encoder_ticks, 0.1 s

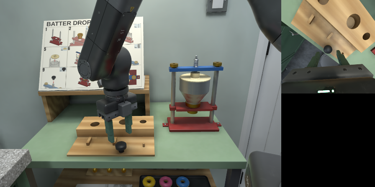R joints 11 51 94 0 34 13, 507 -155 75, 0 0 -100, -40 -92 0, 56. Torso joints 516. Camera 246 261 392, 38 -85 -36, -92 -40 -4
2175,2632,3120,2048,2438,2191,56,516

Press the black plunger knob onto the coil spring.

2175,2665,3116,2049,2409,2191,56,516
